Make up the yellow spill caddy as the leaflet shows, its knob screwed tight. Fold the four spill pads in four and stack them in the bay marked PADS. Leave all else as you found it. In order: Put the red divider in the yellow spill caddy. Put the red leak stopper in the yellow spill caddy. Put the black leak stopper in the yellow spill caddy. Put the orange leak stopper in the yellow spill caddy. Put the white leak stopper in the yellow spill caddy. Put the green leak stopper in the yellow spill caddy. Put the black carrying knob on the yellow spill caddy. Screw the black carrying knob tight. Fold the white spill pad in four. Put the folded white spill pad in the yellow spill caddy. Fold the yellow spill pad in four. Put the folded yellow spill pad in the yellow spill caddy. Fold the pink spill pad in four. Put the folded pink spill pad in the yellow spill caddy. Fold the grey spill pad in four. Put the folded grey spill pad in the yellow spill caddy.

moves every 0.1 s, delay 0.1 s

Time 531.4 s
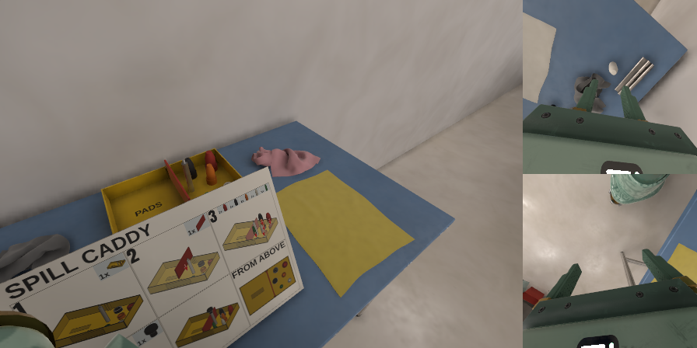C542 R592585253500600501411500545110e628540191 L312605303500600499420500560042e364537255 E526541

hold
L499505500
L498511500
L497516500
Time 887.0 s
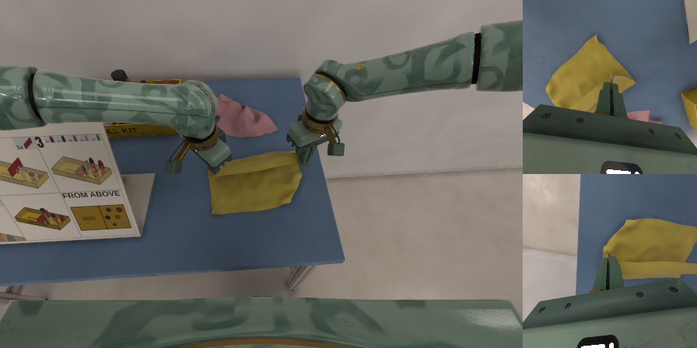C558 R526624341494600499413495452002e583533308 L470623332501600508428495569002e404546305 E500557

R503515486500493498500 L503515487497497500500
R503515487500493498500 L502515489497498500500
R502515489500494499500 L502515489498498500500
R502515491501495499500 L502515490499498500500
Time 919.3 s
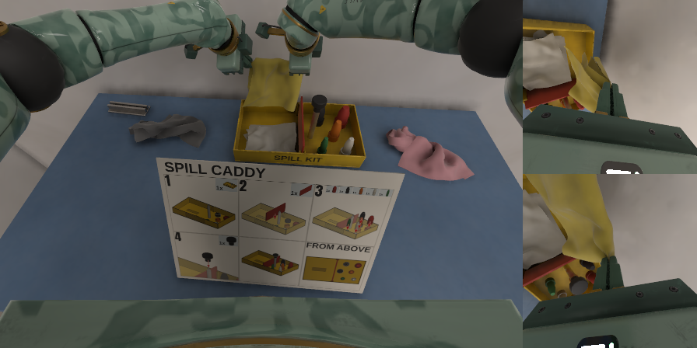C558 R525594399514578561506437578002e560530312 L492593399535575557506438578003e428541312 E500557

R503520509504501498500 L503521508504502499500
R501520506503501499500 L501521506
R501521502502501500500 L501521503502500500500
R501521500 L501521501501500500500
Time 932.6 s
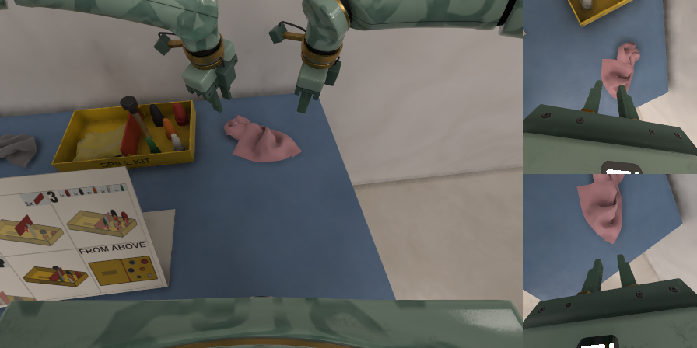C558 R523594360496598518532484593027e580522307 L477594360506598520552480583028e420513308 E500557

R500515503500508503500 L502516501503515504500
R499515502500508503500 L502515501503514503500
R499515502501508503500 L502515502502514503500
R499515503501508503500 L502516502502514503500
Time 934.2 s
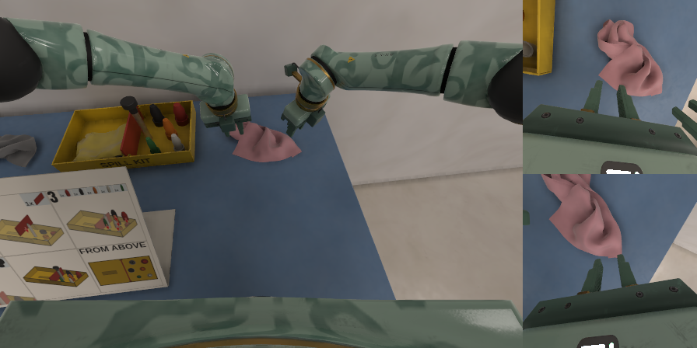C558 R521622367488597523575493566027e579543309 L481623364509596527599489508028e424536312 E500557

R499514503501508503500 L503516501502515503500
R499515502501508503500 L503515502502514503500
R499515503501508502500 L502515502502514503500
R500515503500508502500 L502516501502514503500
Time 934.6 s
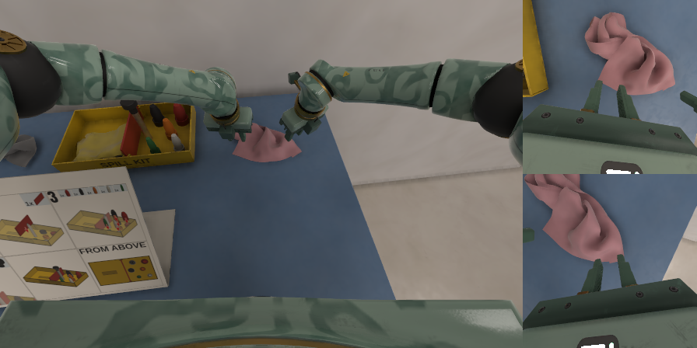C558 R521629368487596526583496556027e578548308 L482630365510596527599494485028e425542312 E500557

R499514502500508503500 L502514501503513503500
R499512502501507503500 L502512501502512503500
R500509502501505502500 L502510501502510502500
R500506502500504501500 L501507500501507501500
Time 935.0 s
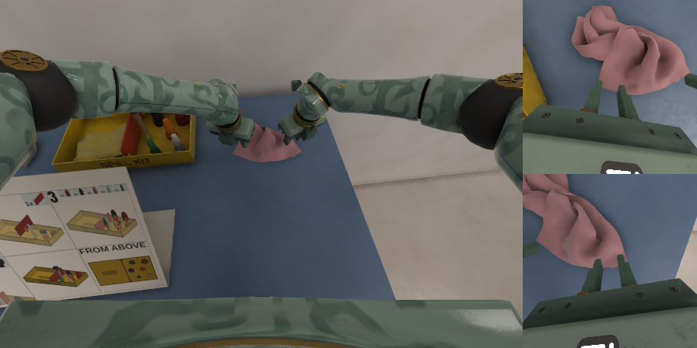C558 R521635369486595527589499547027e576553308 L483636366511595528594499466028e427547311 E500557

R500504500 L500504500
hold
hold
hold
hold
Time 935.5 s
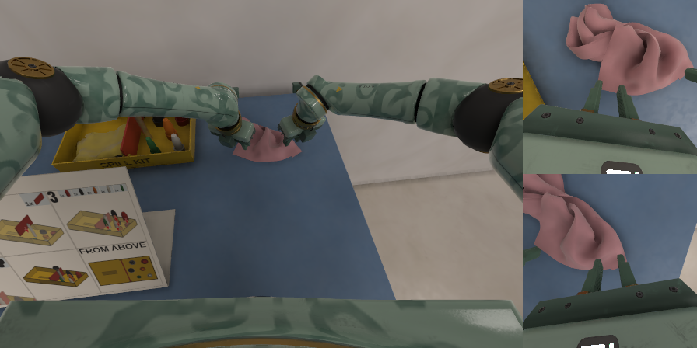C558 R521637370487595527590500544027e575555307 L483638366512595528593499462028e427549311 E500557

R500502500 L499502499
R500505499 L499504499501501501500
R500508498 L500507500
R501510498 L500509500
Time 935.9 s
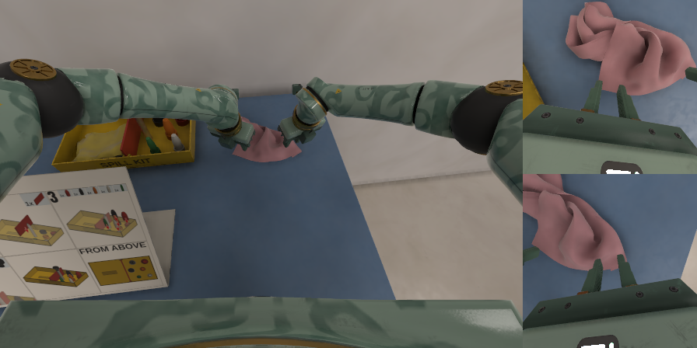C558 R521638369487595527590500544027e575556307 L483639366512595529592500461028e427550311 E500557

R502512499501500501500 L500510499e505505500
R502511499 L500509499
R502509499 L500507500
R501507499 L500506500
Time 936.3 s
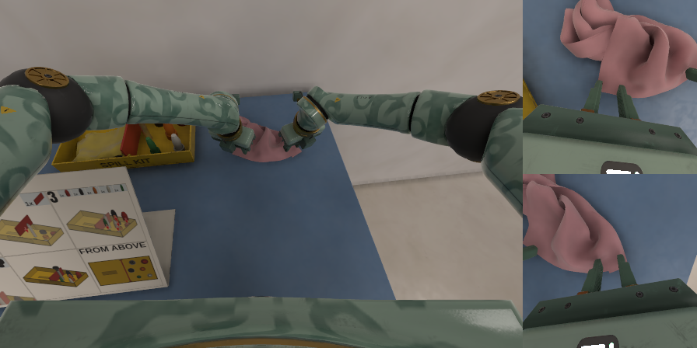C558 R521643369486595528590500544027e574559306 L483643366511595529592501462028e429552311 E500557

R500503499
hold
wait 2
R500500500
R500501500 L500501500
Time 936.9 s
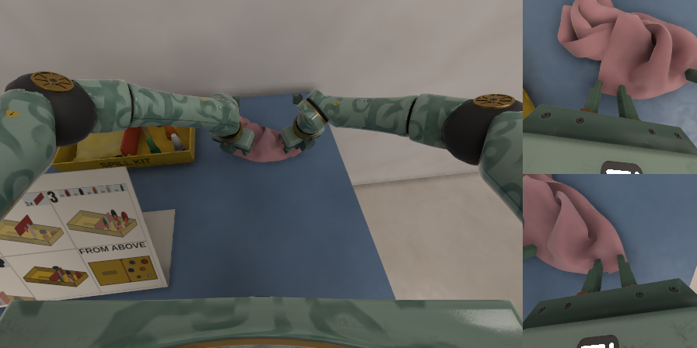C558 R522644369486595528590500544027e574560306 L483644366512595529592500462028e430554311 E500557

R500502500 L500502500
R499501500 L501502500
R499501500 L501502500
R499502500 L500502500
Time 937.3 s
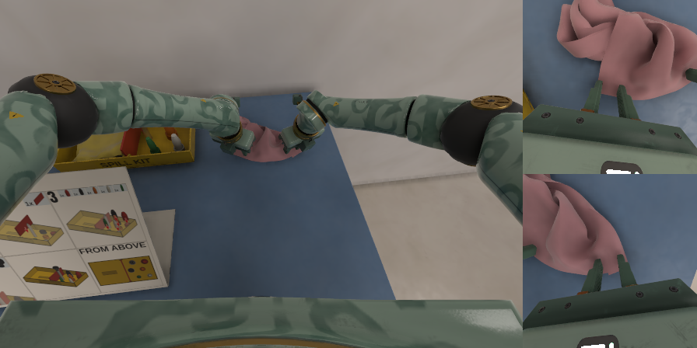C558 R522645369486595528590500544027e573560306 L483645366511595529592501462028e430554310 E500557

R500502500 L500502500
R500502500 L500502500
L500502500
hold
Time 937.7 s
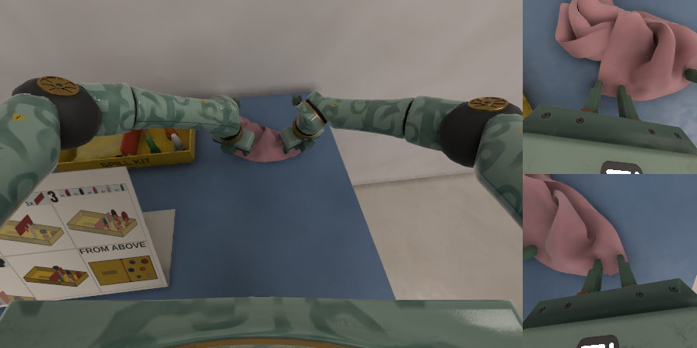C558 R521646370486595528590500544027e573561306 L483646367512595529592500462028e431555310 E500557

hold
R500502500500500500490 L500502500500500500490
R500502500500500500490 L500502500500500500490
R499502500499500500490 L500503500500500500490
R499502500499500500491
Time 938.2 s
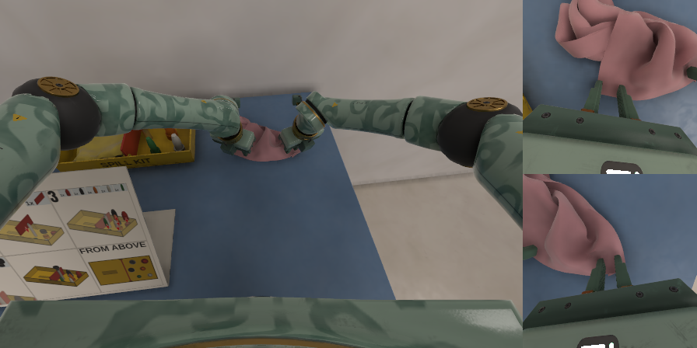C558 R521646370486595529590500544018e573561306 L483646367512595529592500462028e431555311 E500557

R500502500500500500493 L500502500
hold
R500502499500500500495 L500503500500501501491
R500503499 L500503500500501501491
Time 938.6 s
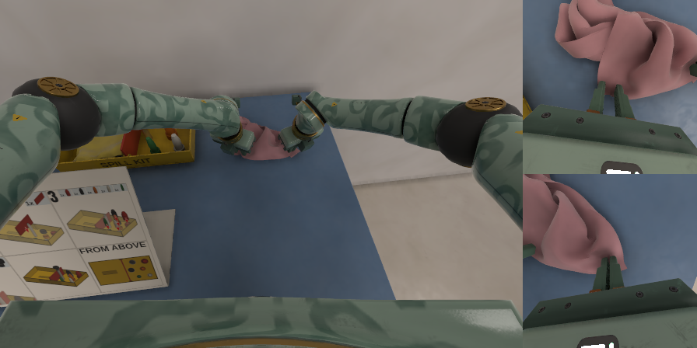C558 R521646370486595528590500544003e572561306 L483646367512595529592500462018e431555310 E500557

L500503500500500500495
hold
hold
hold
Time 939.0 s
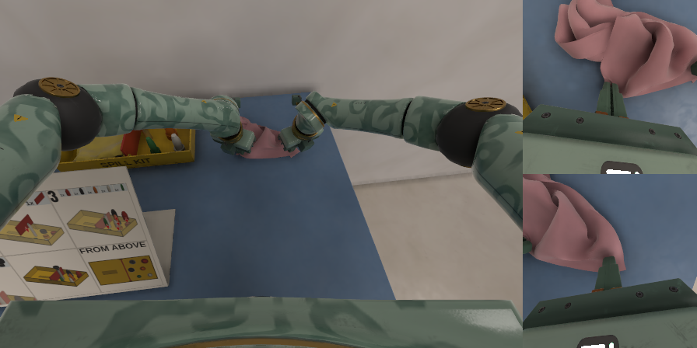C558 R521646370486595529590500544000e572561306 L484646367512595529592500461002e431555311 E500557

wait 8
R500500500499499500528 L499499500
R500497500 L499495500
R500493500 L498489499499500500500
R500490499 L496485498499499501500
R500487499 L493485495498499501500
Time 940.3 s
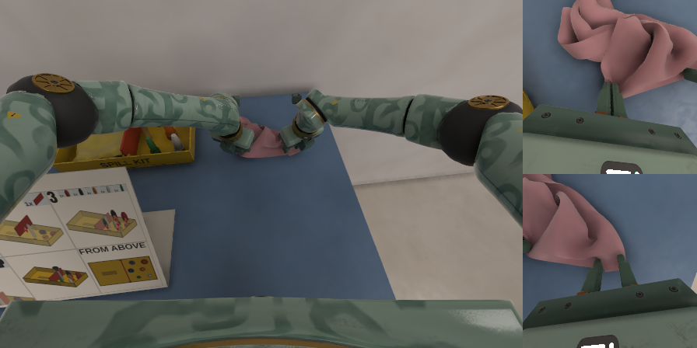C558 R521645369486595528589500545028e573560306 L483644367512595528592500461002e429553310 E500557

R500486499 L491487492497499501500
R500487498 L489487491497499501500
R501488496499500499500 L488488490497499501500
R501489493 L488488490497498501500
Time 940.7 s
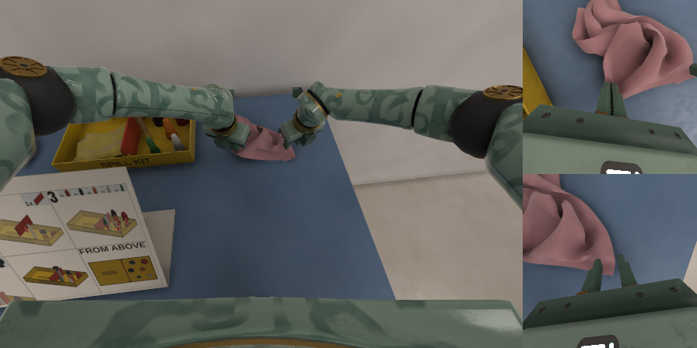C558 R521639369486595528589500545028e575557307 L479638364510596526593500463002e424548311 E500557

R500490491 L488488490496498501500
R500490491 L488490489496499501500
R500491490 L488492487497499502500
R499492490498498499500 L488495486497499502500e490489498
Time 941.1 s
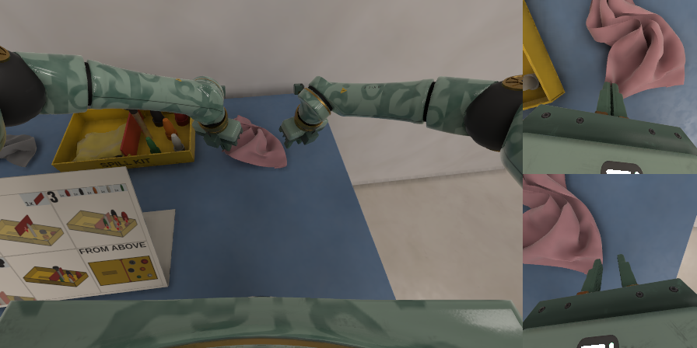C558 R521635366487595527589500545028e578553307 L474633360508597521594500465002e418544310 E500557

R499494490497496498500 L487496485497499501500e488490497
R497497489496494498500 L487497485497499501500e487492496
R497499489495492497500 L487497485497499501500
R498500490495492497500 L488497486497499501500
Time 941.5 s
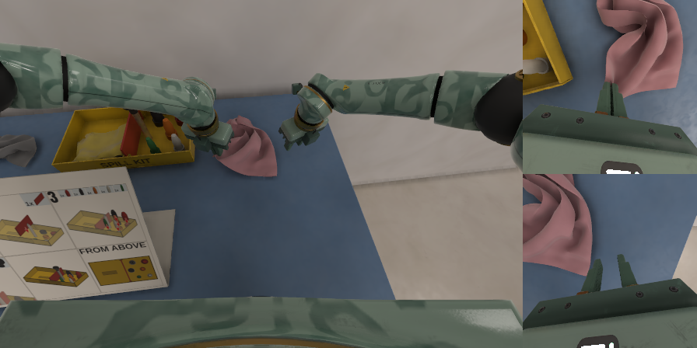C558 R521633362487597523587500550028e579551307 L468631353506598517594500466002e413540309 E500557

R498500491495494498500 L489497487497499501500
R498499492496495498500 L492498490498499501500
R498499494497496498500 L494498493498499501500
L497499495
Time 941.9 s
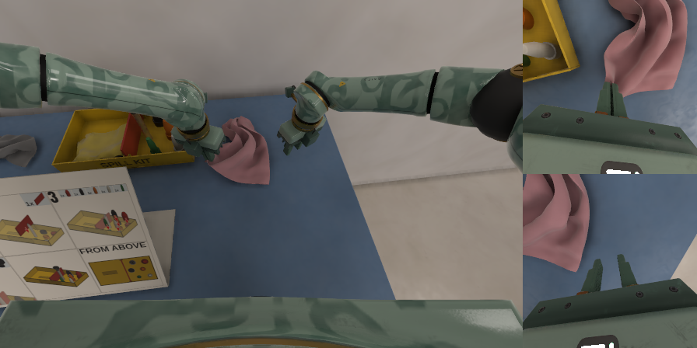C558 R520633358489598515581500558028e578550308 L463630348504599514595500468002e409538308 E500557

L499499498
hold
hold
hold
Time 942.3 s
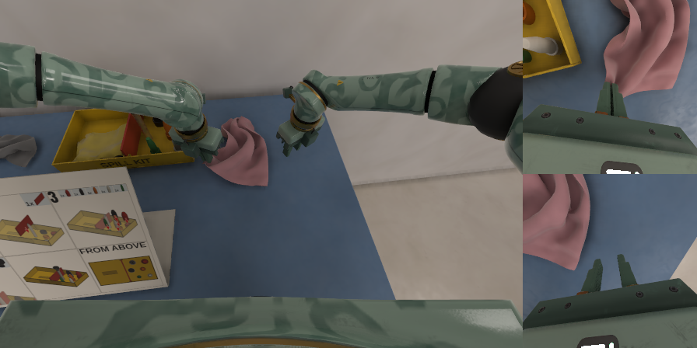C558 R519633357490599513580500559028e577549308 L462630347504599513595501468002e408537308 E500557

hold
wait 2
R496501497501499500500
R491502494501498501500
R486502491502498502500
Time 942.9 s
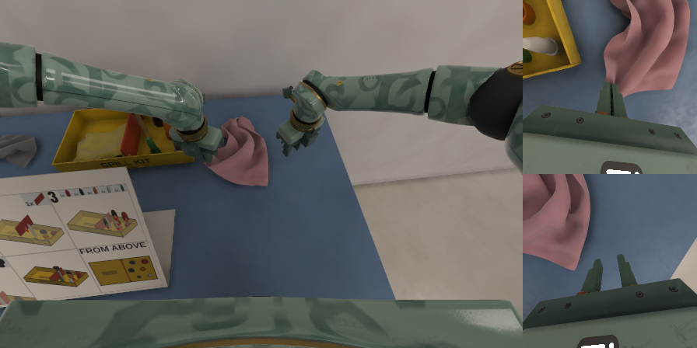C558 R519633357490599514580500560028e577549308 L462630347504599513595501468002e408537308 E500557

R482503489503497502500
R480504488503497502500
R478504487503497503500
R477504486503496503500
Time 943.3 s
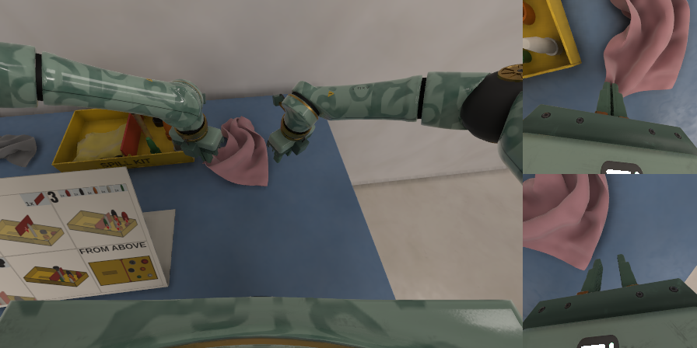C558 R511634353486598517578500563028e575551308 L462630347504599513595501468002e408537308 E500557

R477504486504496503500
R479504487504497503500
R481503488503497502500
R485503491502498502500
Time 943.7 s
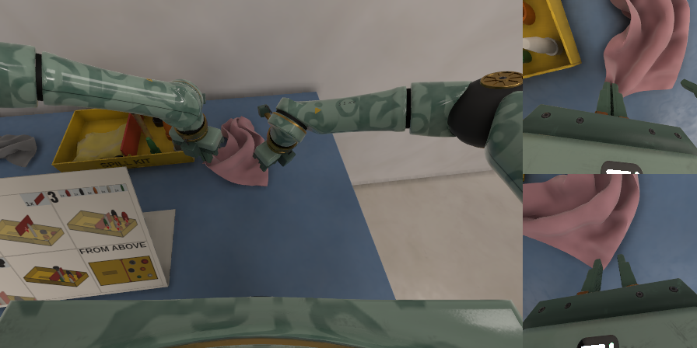C558 R501636347481596521574500567028e572554308 L462630347504599513595501468002e408537308 E500557

R489502493
R494501496501499501500
hold
hold
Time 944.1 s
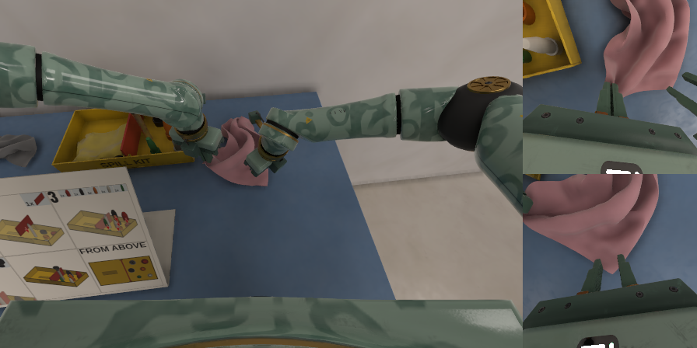C558 R496637344479595523573500569028e570555308 L463630347504599513595501468002e408537308 E500557

hold
R500506500
R500513500
R500516499499500500500
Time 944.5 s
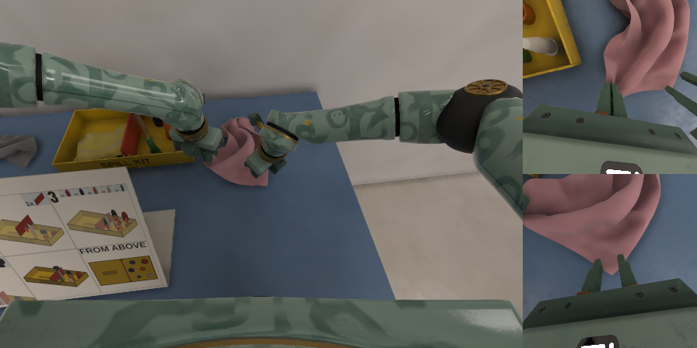C558 R496639344479595523572500569028e570556308 L462630347504599513595501468002e408537308 E500557

R501515499
R500509499
hold
hold
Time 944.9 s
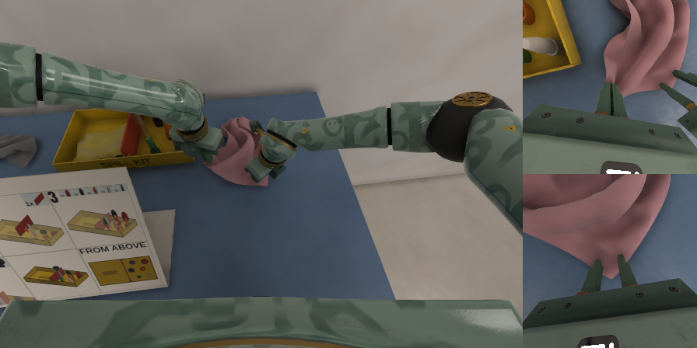C558 R497645344479595522572500569028e568560307 L462630347504599513595501468002e408537308 E500557

hold
R500500500
R500501500
R499502500
R499502500
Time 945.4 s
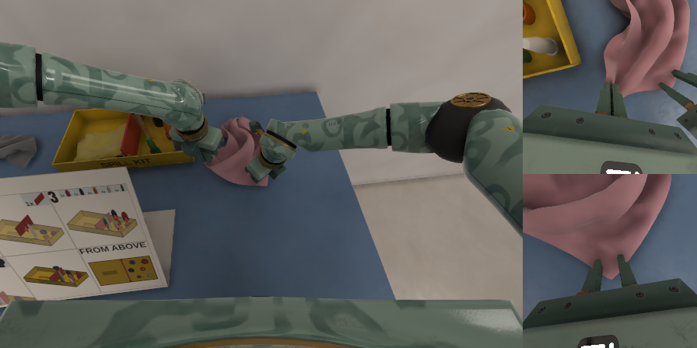C558 R496645344479595522572500569028e568560307 L462630347504599513595501468002e408537308 E500557

R500502500
R500502501
R500502501500501500497
R499502500500501500509
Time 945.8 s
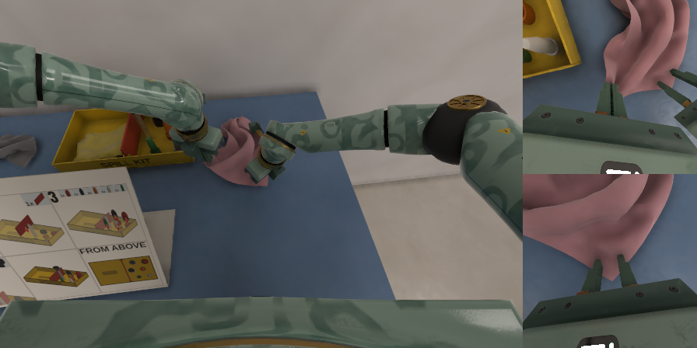C558 R496646345479595522573500569028e567561307 L462630347504599513595501468002e408537308 E500557

hold
R500502500
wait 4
R501502499500500500490
R500502499500500500490
R500503500500500499490
hold
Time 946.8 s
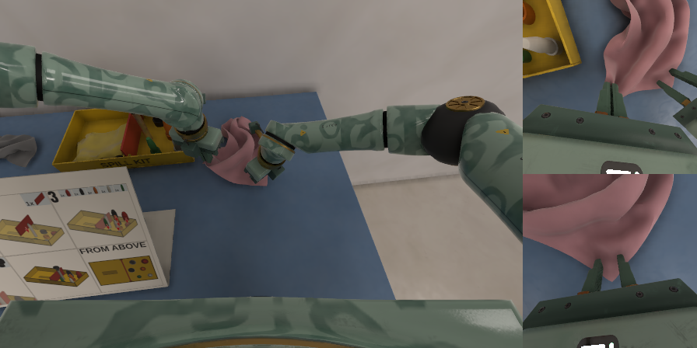C558 R496646345479595522573501568027e567561307 L462630347504599513595501468002e408537308 E500557

L500500500
R501503500500500500491
R501503500500500500491
R501503499500500500492
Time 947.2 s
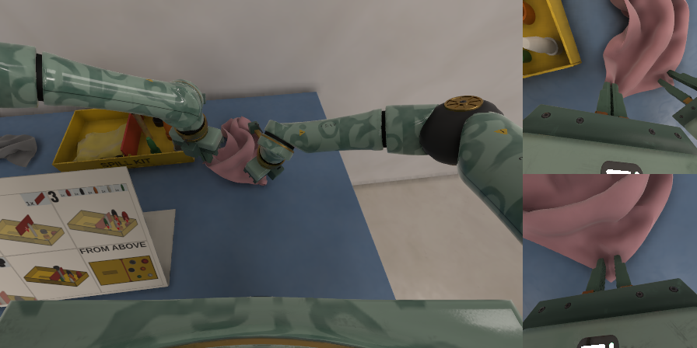C558 R496646345479595522573500568016e567561307 L463630347504599513595501468002e408537308 E500557

hold
R501503500500500500495
hold
hold
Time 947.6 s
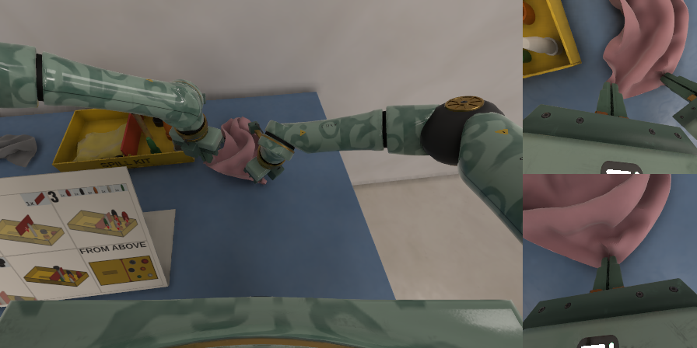C558 R496646345478595522573501569002e567561307 L463630347504599513595501468002e408537308 E500557

hold
hold
hold
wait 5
R503496500500500499500 L501497500500499499500
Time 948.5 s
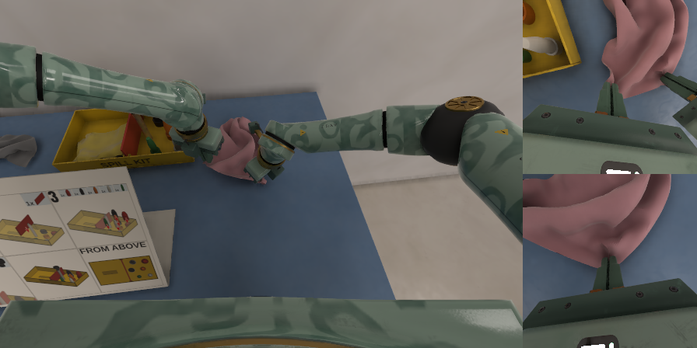C558 R496646345478595522573501569002e567561307 L463630347504599513595501468002e408537308 E500557

R505488500 L501493500500498499500
R505482500499499499500 L502491500500498499500
R505479500 L503490499500498499500
R505477500499499499500 L503489499500498499500
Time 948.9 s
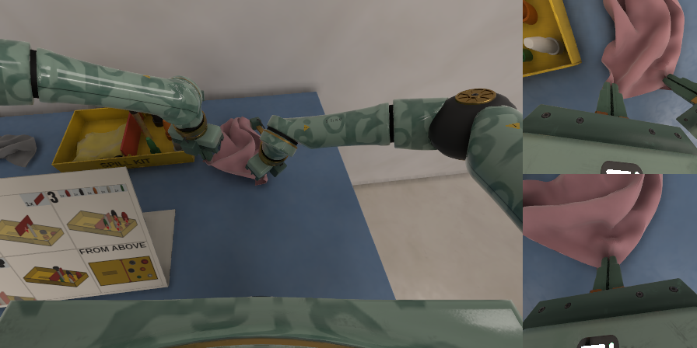C558 R497642345479595522572500569002e569558308 L463628347505599513595499470002e407536307 E500557

R506476500 L503488499500498499500
R506475500499500499500 L503487499500497499500
R507474500499499498500 L504485499500497499500
R507474500 L505482499500497499500
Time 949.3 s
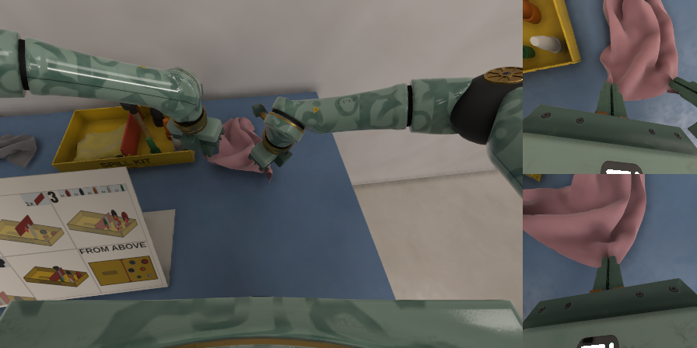C558 R499633345480596521572500569002e573551309 L464623347506599513596498473002e407533307 E500557

R507474500 L505481499500497499500e502486500
R509472500499499499500 L506479498500497499500
R510472499 L507478497500497499500
R510471498500499499500 L507477497501497499500
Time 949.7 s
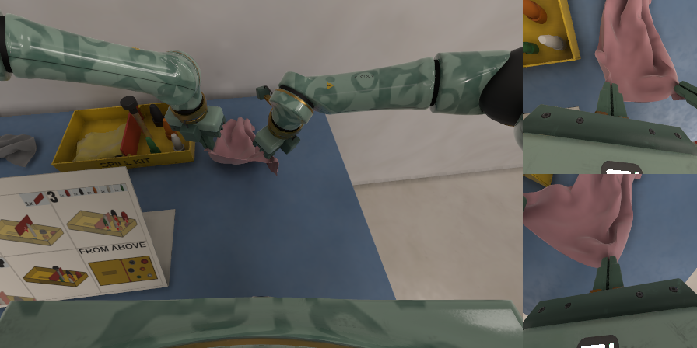C558 R503620345481596519571499570002e577543309 L467614346507599513597496478002e407527306 E500557

R509470498 L508476496501497499500
R510470497500499499500 L509474496501497499500
R511470497 L509473495502497499500
R512470497500499499500 L509473495502497499500
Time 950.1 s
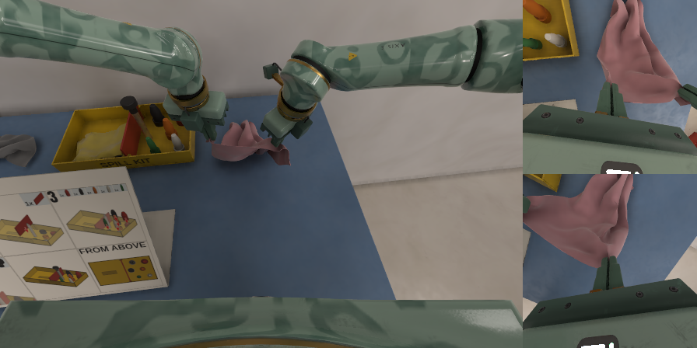C558 R507607344482596520570498571002e582534308 L470604345508598515598495482002e407520305 E500557

R511469496 L509473495502497498500e502479495
R509470496500499499500 L509472495502497498500e501479494
R509471496 L508471495502497499500
R509471496500500499500 L507472495502498499500
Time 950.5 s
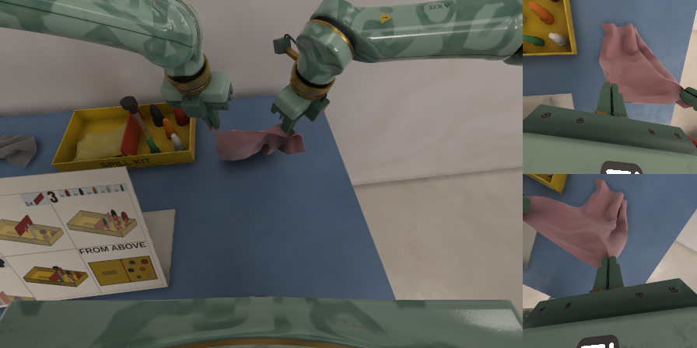C558 R512595343483596520569498572002e587526305 L473593343509598519599493486002e407512303 E500557

R508471497501500498500 L507471495502498499500
R507472496 L507472494502498499500
R507473495501501499500 L507472495502498499500
R507474495502501499500 L506473495502498499500
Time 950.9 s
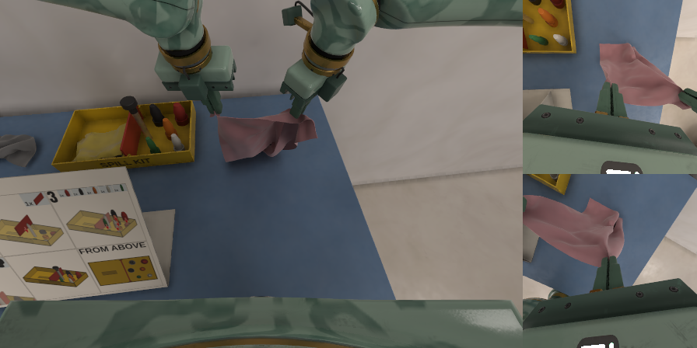C558 R516581341485597521569495572002e591519302 L477579341510597523599492490002e407505300 E500557

R506474496 L506474495502498499500e504482492
R505475496502500499500 L505475495502498499500
R505476495502501499500 L505476495502498499500
R505477495502501499500 L504476495502498499500
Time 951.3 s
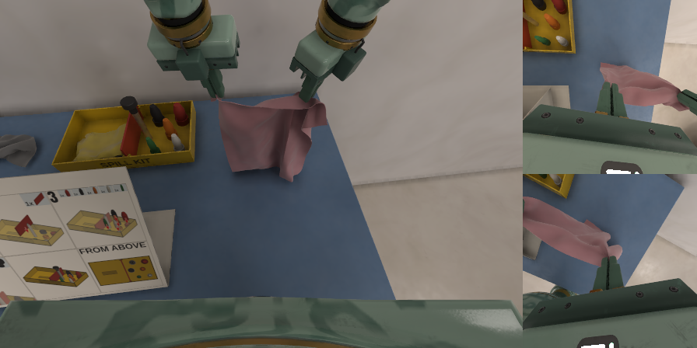C558 R518570340486596524570493571002e593512299 L479568338511596526599491493002e408497297 E500557

R505478496502501500500 L504478495502498500500
R504480497502500500500 L504480496502498500500
R503483497502500499500 L504482497502499499500
R502490497 L502490498
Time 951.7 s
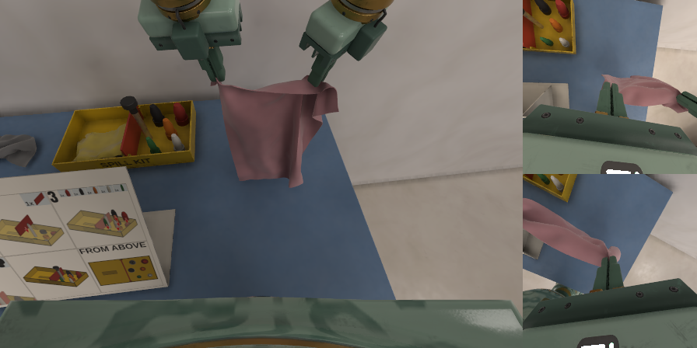C558 R520560338486595527570490570002e595507296 L481559337511595530599490495002e409492294 E500557

L499497499
R500499500
hold
hold
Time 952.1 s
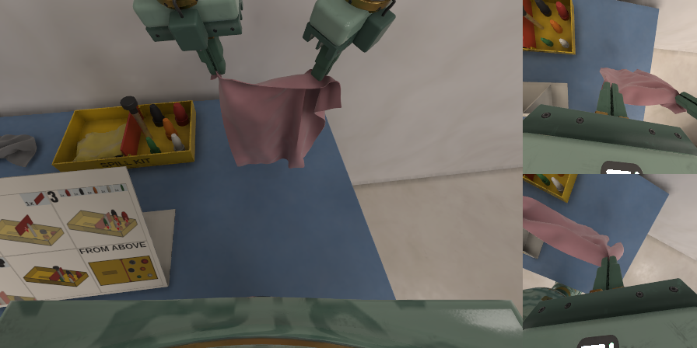C558 R521558337487595528570489570002e596506295 L481556336511595531599490495002e409491293 E500557

hold
hold
hold
hold
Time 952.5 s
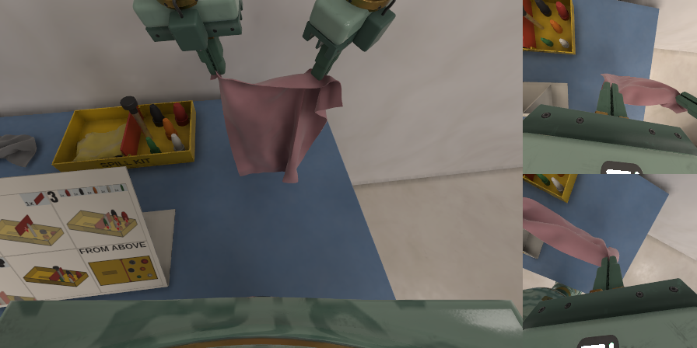C558 R521558337487595528570489570002e596506295 L481556336511595530599490495002e409491293 E500557

hold
hold
R499500500
R498500501 L499499501 B499499500
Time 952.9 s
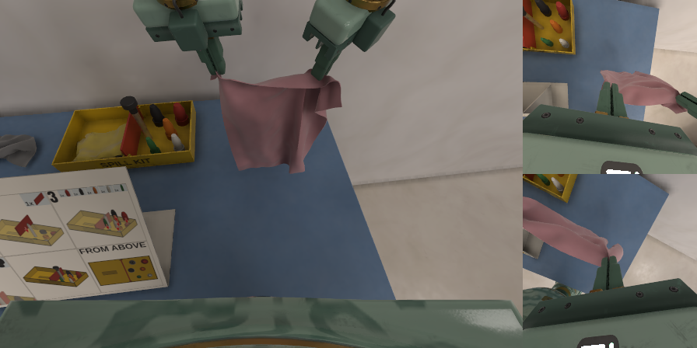C558 R521558337487595528570489570002e595506295 L481556336511595530599490495002e409491293 E500557

R498500502 L497499502 B498497500
R497499503 L496499503 B496496501
R496499504 L496500504 B495495501
R494499505 L494500505 B494493500
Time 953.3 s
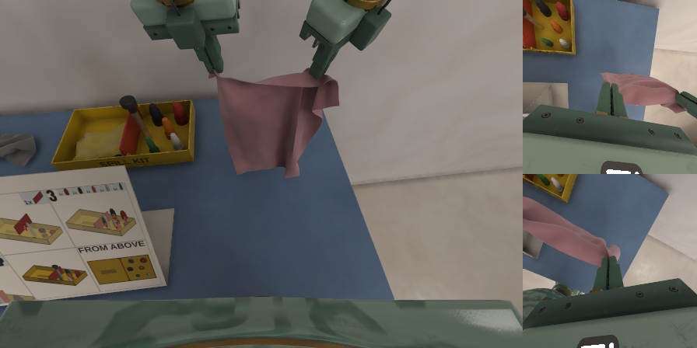C558 R520558338487595528570489570002e595506296 L480556337511595530599490495002e408492292 E500557

R493500507 L493499507 B493492500
R493500508500501500500 L493499508 B492492501
R491499508 L491500508 B491491501
R490499508 L489500509 B490490501
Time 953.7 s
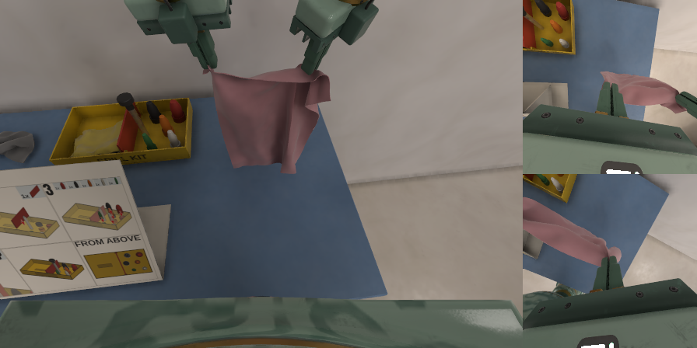C558 R517558342487595527571489570002e590506298 L477556340511595530599490495002e406493293 E500557

R490499509 L490500510 B489489501
R490500510 L490499510501500501500 B489488501
R490500510 L489499510e497501499 B489488502
R490499511 L489500511 B489488502
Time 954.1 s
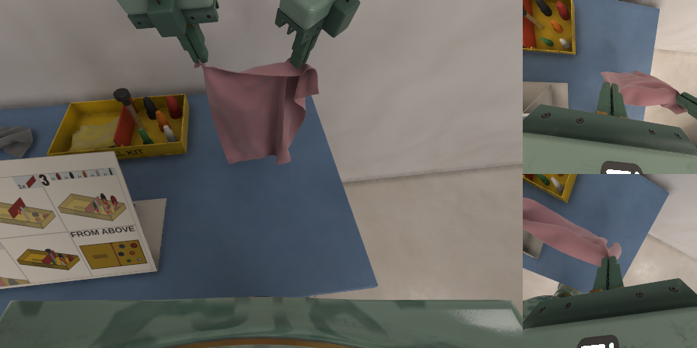C558 R513558346488595527571489570002e585506301 L473556345511594531599490495002e404495293 E500557

R488499510 L489499511 B489489501
R489499510 L489499510 B490489501
R490500510 L490500510 B490489501
R491500510501501501500 L491500510 B490490501
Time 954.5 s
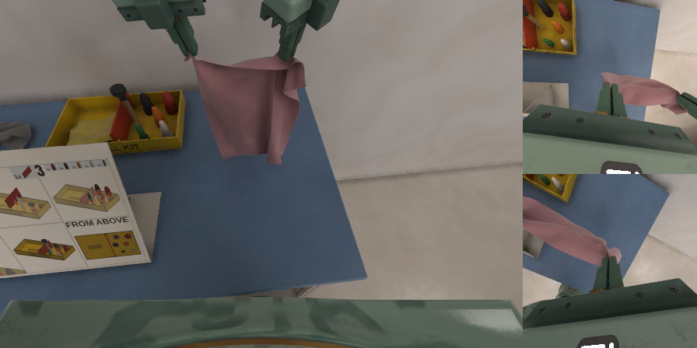C558 R508558351488595527571489570002e580506303 L468556350511594531599490495002e402497293 E500557

R492499508 L492499508500500500500 B491490501
R491499507 L491499507 B492491501
R493500507 L493500507 B492492501
R494500506 L494500506 B493493500
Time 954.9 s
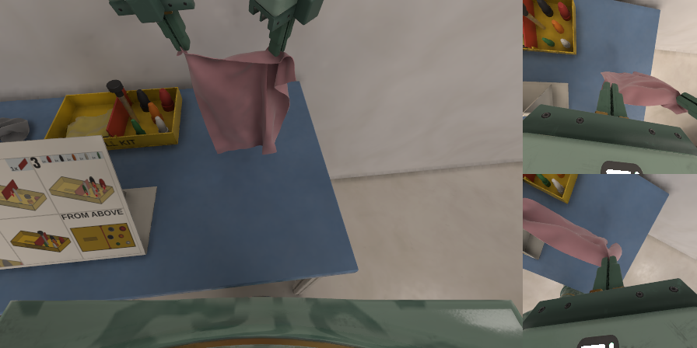C558 R504558355487595528572490569002e575507305 L465556354511594531599490495002e400499294 E500557

R496499504 L495500504 B495495500
R497499503 L496499503 B496496501
R497500502 L497500503
R498499501
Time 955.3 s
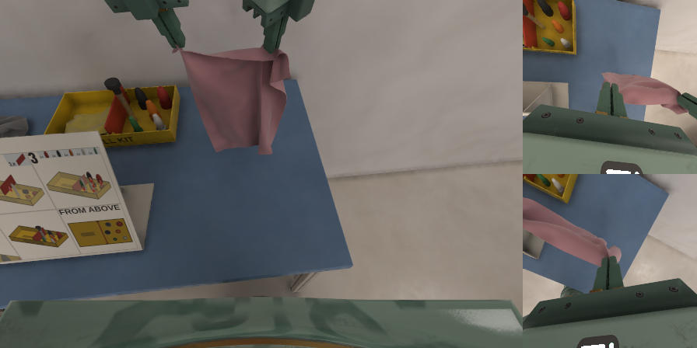C558 R502558357487595528572489569002e572507305 L462556356511594531599490495002e399500294 E500557

hold
hold
L500499499
hold
